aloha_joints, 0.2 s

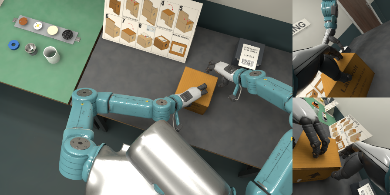R joints 111 21 -147 85 30 11 84, 549 -90 961, 2 17 -99, 59 80 15, 62, tips 15 8 124, 22 85 126, 4 85 125. L joints 48 26 -79 114 -3 -56 60, 445 -43 947, 35 -25 -90, -74 53 -43, 65, tips 16 -7 125, 21 -86 126, 4 -89 125. Torso joints 369. Base. Camera 12 24 2102, 30 11 -95, 32 -95 0
[0.843, 0.445, -1.376, 1.994, -0.046, -0.985, 1.045, 0.68, 0.016, -0.007, 0.125, 0.021, -0.086, 0.126, 0.004, -0.089, 0.125, 1.941, 0.373, -2.562, 1.481, 0.529, 0.199, 1.458, 0.64, 0.015, 0.008, 0.124, 0.022, 0.085, 0.126, 0.004, 0.085, 0.125, 0.369, 0.000, 0.000, 0.000]

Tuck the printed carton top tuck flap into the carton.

[0.864, 0.435, -1.381, 1.979, 0.006, -0.999, 1.034, 0.63, 0.015, -0.010, 0.125, 0.021, -0.085, 0.126, 0.004, -0.087, 0.125, 1.955, 0.396, -2.537, 1.502, 0.424, 0.182, 1.543, 0.64, 0.015, 0.008, 0.124, 0.021, 0.085, 0.126, 0.004, 0.086, 0.125, 0.370, 0.000, 0.000, 0.000]
